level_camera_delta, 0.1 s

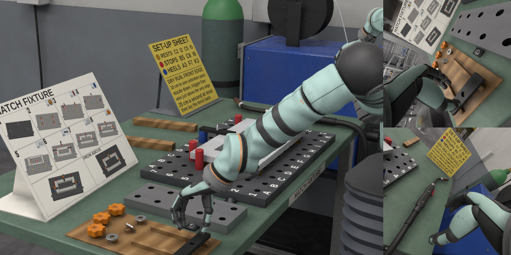R 543 437 1967, 0 100 0, -74 0 67, 64, tips 13 1 104, 18 78 105, 3 77 105. L 3 579 1084, -10 98 -18, 86 -1 -51, 35, tips 13 -15 105, 18 -63 106, 3 -63 106. Base. Camera 623, 0 32 95, 100 0 0

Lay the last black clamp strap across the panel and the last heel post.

R500500500500500500500t500499500i500500500 L500507499500500500499t500500500i500500500m500500500 B500500500
